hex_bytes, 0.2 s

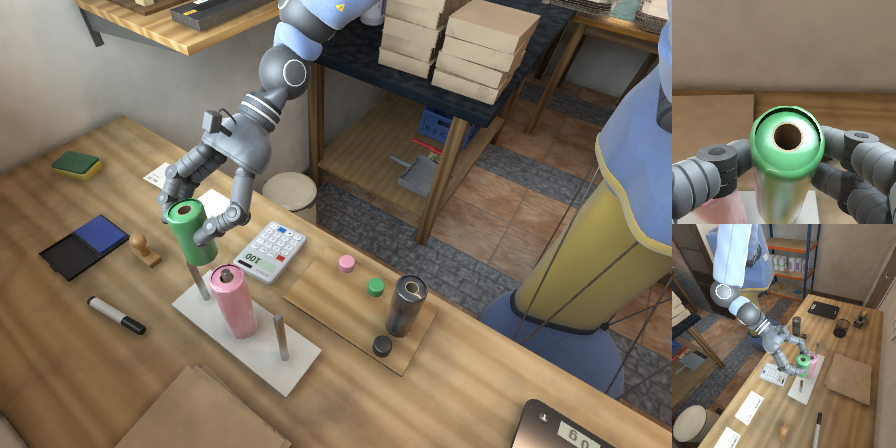R -201 429 362, -51 57 -64, -78 0 63, 39, tips 0 -31 175, 15 29 177, -15 31 178. Base. Camera 1572, 3 76 65, 100 -4 0

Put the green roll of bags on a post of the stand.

8D57EB9198848017AED7E800800800800800800800800800800800800
